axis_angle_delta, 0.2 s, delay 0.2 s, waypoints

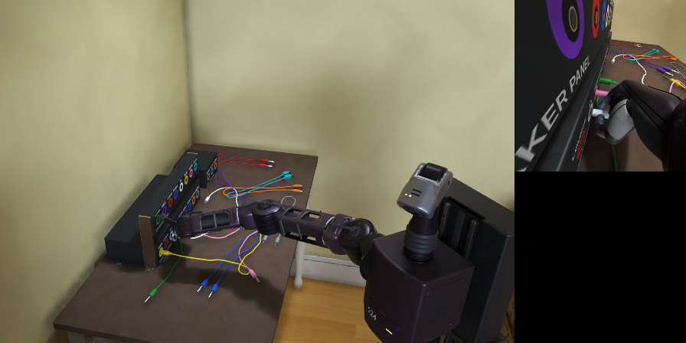R 376 -753 37, 38 -43 -82, -75 -66 0, 0, tips 11 30 90, 15 48 93, 5 38 53, -9 36 47, -19 35 43. Base. Camera 738 601 1054, -39 -78 -48, -90 44 1

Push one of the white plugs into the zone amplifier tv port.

position: 0.9 -0.3 0.0; rotation: 0.00 0.01 -1.00 3.9; gripper: 0.0; thumb: 0.8 2.5 -1.9; index: 0.7 -2.7 -2.4; middle: 0.0 0.0 0.0; ring: 0.0 0.0 0.0; little: 0.0 0.0 0.0
base: 0.0 0.0 0.0
